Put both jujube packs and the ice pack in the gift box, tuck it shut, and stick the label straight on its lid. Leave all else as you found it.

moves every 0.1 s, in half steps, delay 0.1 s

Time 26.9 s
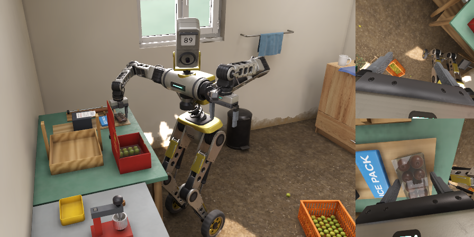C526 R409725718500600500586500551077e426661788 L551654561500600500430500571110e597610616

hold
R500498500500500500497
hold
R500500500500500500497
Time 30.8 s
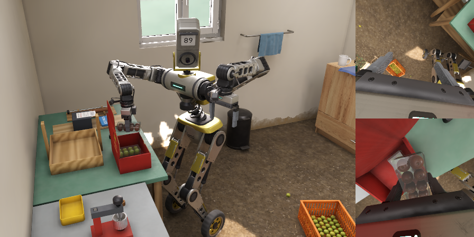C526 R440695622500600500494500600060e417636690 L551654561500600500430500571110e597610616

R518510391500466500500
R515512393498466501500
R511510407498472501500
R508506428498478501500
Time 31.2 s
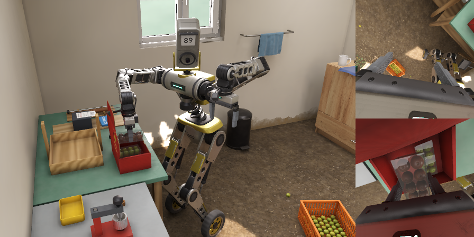C526 R444698600501600501470499595060e435642671 L551654561500600500430500571110e597610616

R502504459498488501500
R497502487498496501500
hold
hold
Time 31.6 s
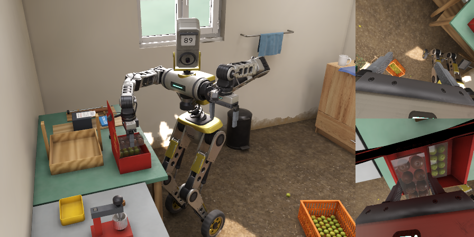C526 R445698595500600500465500594060e441645667 L551654561500600500430500571110e597610616

hold
hold
R498522501
R500548500
R500564500
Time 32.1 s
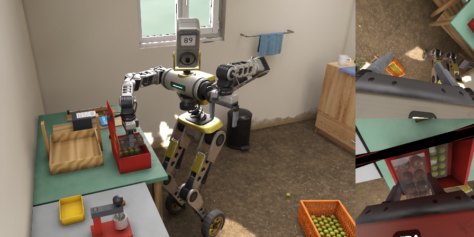C526 R445701595500600500465500594060e440647667 L551654561500600500430500571110e597610616

R500566500
R500568500
R500566500
R500554500
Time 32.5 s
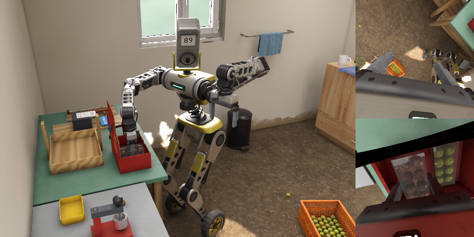C526 R445716595500600500465500594060e440655666 L551654561500600500430500571110e597610616

R500542500
R500532500
R500526500500500500508
R500514500
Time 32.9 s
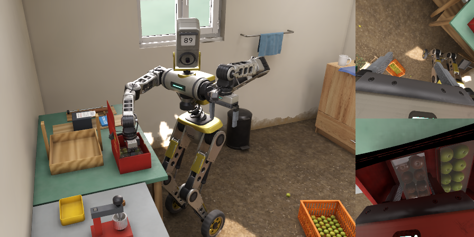C526 R445725595500600500465500594060e441659666 L551654561500600500430500571110e597610616

hold
hold
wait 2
R500468500
R500434500
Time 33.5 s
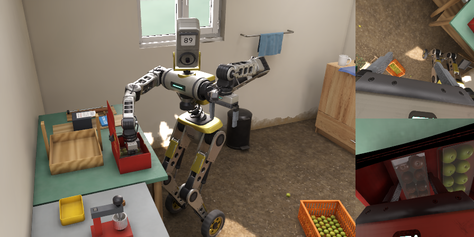C526 R445725595500600500465500594068e441658666 L551654561500600500430500571110e597610616

R498410501
R498404504
R496416517500506500500
R493436535500512500500
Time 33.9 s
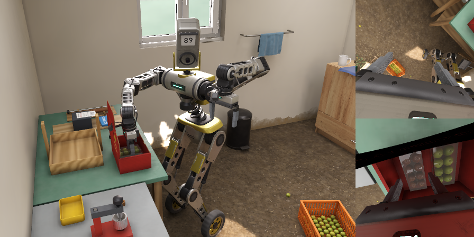C526 R444706595500600500466500594068e438647668 L551654561500600500430500571110e597610616

R485460563500522500500e434452555
R480476585500530500500
R477484600502534499500
R477484606502536499500
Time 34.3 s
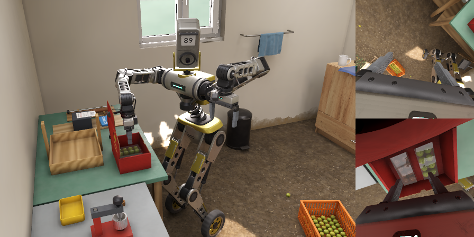C526 R441698610499600499482500598068e422638683 L551654561500600500430500571110e597610616

R475486607502536499500
R474488606500536500505
R471490605500534500500
R467492604502532499500
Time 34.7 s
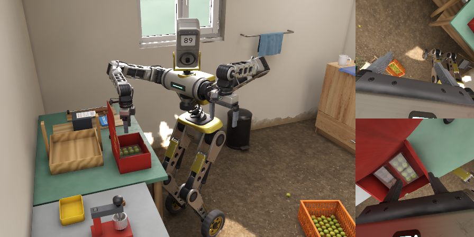C526 R435695632499600499509501600073e410634703 L551654561500600500430500571110e597610616

R458498603502532499500
R450504599502534499500e475498604
R446508595502536499500
R444508592502536499500
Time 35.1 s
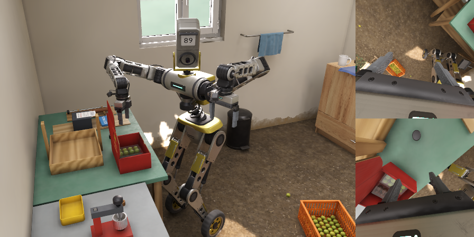C526 R426695654500600499532501595073e404634726 L551654561500600500430500571110e597610616

R441510591503538500500
R440510590501538502500
R441510589501538502500
R442510590502538499500e516524596
